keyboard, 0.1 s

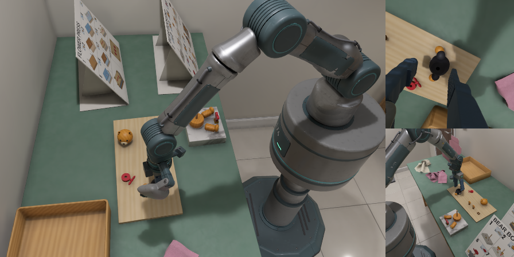R -52 897 507, 0 100 0, 34 0 -94, 66. Base. Camera 970, 4 77 64, 100 -5 0

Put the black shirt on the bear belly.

> f8
